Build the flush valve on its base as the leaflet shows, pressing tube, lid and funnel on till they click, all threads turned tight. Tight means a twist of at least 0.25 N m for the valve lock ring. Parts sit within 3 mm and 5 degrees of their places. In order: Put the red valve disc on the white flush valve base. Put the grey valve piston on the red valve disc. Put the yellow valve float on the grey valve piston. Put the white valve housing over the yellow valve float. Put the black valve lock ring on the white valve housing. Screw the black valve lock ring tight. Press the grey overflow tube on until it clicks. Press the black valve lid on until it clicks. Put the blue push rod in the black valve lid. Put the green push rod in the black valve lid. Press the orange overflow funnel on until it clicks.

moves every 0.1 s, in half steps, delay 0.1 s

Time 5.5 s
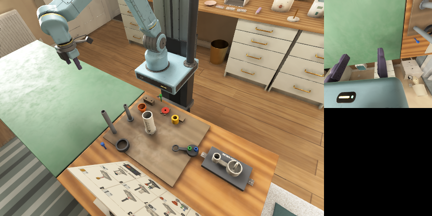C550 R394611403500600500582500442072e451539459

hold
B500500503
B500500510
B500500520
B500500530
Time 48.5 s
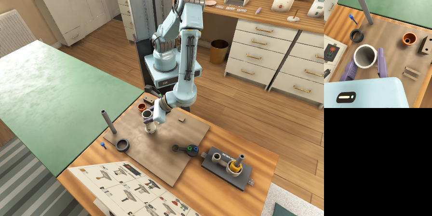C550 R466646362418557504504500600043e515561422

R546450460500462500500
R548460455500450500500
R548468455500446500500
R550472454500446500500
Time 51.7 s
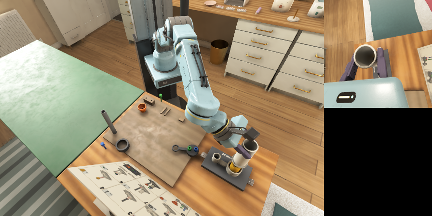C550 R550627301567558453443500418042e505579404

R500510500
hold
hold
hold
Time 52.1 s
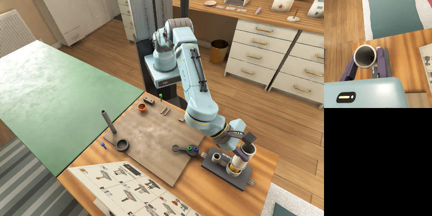C550 R550630301567558453443500418042e504580404

hold
R499506502501498498500
R499514502503498497500
R498522500502498500500
R500526500
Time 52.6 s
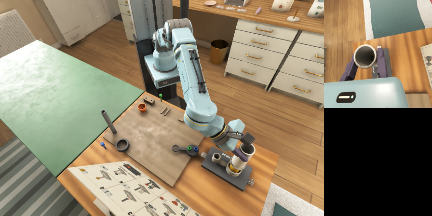C550 R550631301568558454443501418042e504580403

R500530500
R500528500
R500526500
R500522500
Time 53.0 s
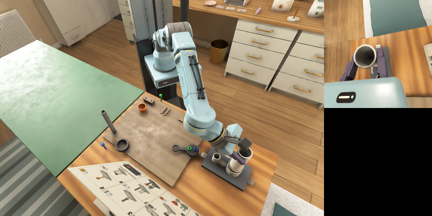C550 R550637301568558455444501417042e504583402

R500514500
hold
hold
R502508501500496502500
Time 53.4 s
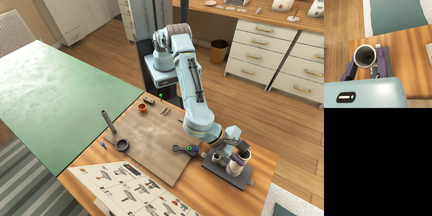C550 R550640301568557455444502417042e503584401

R502508501500490502500
R502506500500488502500
R502496500500490500500
hold
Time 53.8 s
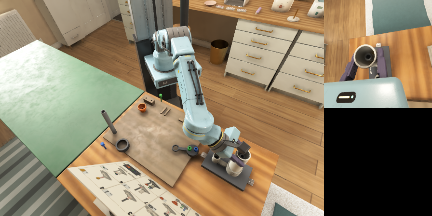C550 R550641301570558459448502414042e503586400

hold
hold
hold
R498504500
R498510500500502502500
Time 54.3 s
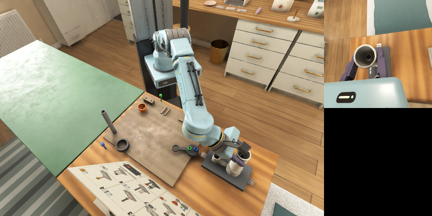C550 R550641301571557460450502413042e502587399

hold
hold
hold
R500504500500500500510
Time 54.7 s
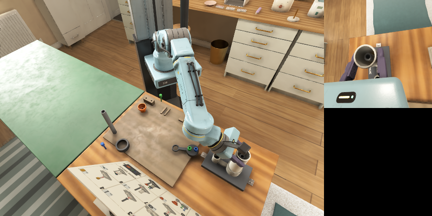C550 R550641301571558459449501414042e503587399

hold
hold
hold
hold
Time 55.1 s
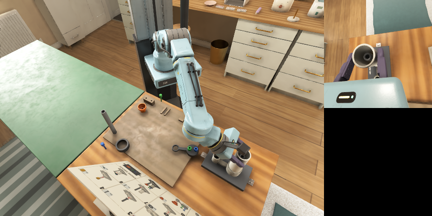C550 R550642301571558459449501414053e503587399

hold
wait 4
R491492504
R478484510
R456478521500504502500
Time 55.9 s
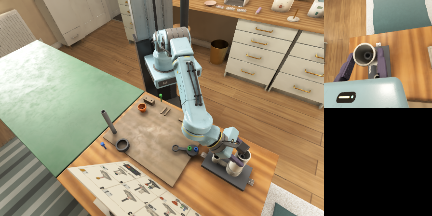C550 R549641302571558459449501414053e502586400

R439480530503510503519
R426488535506524509500
R414504536512540514500
R415510538514548515500
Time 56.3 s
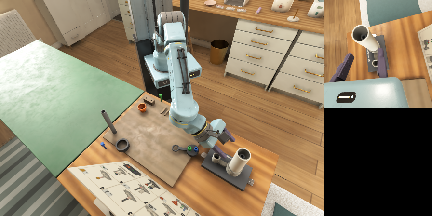C550 R537637307565561454441501419060e498574406

R414514536516550515500
R416518535516550513500
R417520537515550511500
R415520538514552507500
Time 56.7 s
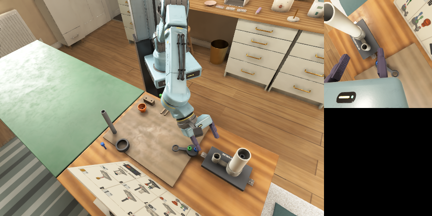C550 R515641316535573441413501450072e501563416

R416522535512552505500
R414522536509554504500
R415524538507554502500
R415524538504554501500
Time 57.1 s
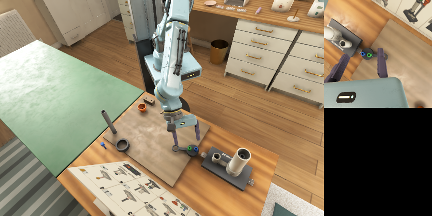C550 R497645325509578439401501488072e506559422

R414524536500554502500
R414524536497554503500
R414524536493554504500
R414526536491552504500
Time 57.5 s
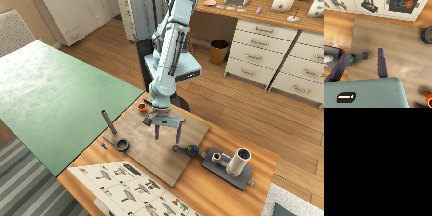C550 R480650332486578439403501524072e510559423

R414526536489552507500
R416524534488552509500
R420524535488550509500
R418528535488548511500
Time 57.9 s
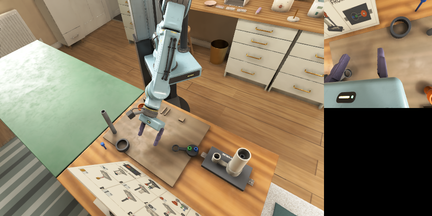C550 R459655341456571445423500563072e504559421

R416528534491542513500
R434524523494528510500
R450520515497516505500
R469514508499506502500
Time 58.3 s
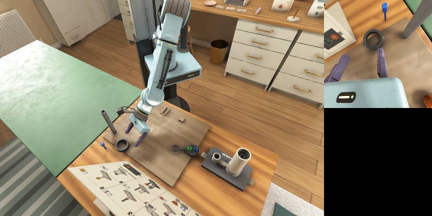C550 R442661347437564456442500582072e502565415

R486508501
R496504499
hold
hold
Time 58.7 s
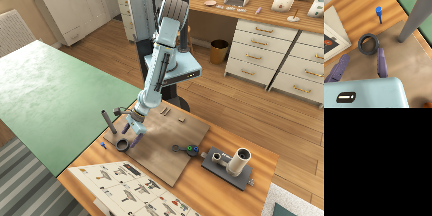C550 R439663347436564457444500583072e500566413

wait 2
R502500500498504500500
R504500499497510503500
R504500499496520507500
R504498501496528509500
